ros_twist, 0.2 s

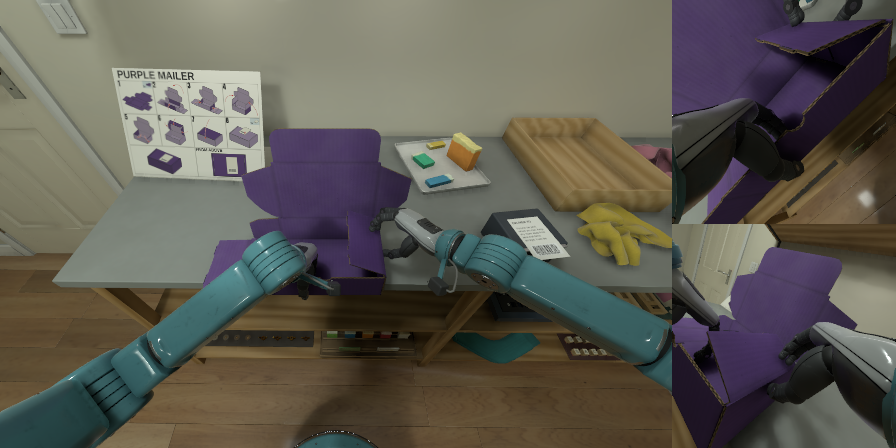R 510 -97 886, 25 52 -82, 81 35 47, 42, tips 12 20 124, 20 78 125, 4 78 125. L 447 61 820, -9 1 -100, -99 11 9, 48, tips 15 -16 124, 21 -77 125, 4 -81 124. Base. Head 0 49. Camera 150 0 1347, 66 0 -75, 0 -100 0

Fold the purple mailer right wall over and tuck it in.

right_twist: {linear: {x: -0.010, y: 0.020, z: -0.006}, angular: {x: -0.33, y: -0.04, z: 0.57}}
right_gripper: {position: 0.048}
right_thumb: {thumb_x: -0.002, thumb_y: -0.011, thumb_z: 0.001}
right_index: {index_x: 0.000, index_y: 0.008, index_z: 0.001}
right_middle: {middle_x: 0.000, middle_y: 0.000, middle_z: 0.000}
left_twist: {linear: {x: 0.000, y: 0.000, z: 0.000}, angular: {x: 0.00, y: 0.00, z: 0.00}}
left_gripper: {position: 0.050}
left_thumb: {thumb_x: 0.000, thumb_y: 0.000, thumb_z: 0.000}
left_index: {index_x: 0.000, index_y: 0.000, index_z: 0.000}
left_middle: {middle_x: 0.000, middle_y: 0.000, middle_z: 0.000}
cmd_vel: {linear: {x: 0.000, y: 0.000}, angular: {z: 0.00}}
head: {pan: 0.00, tilt: 0.00}
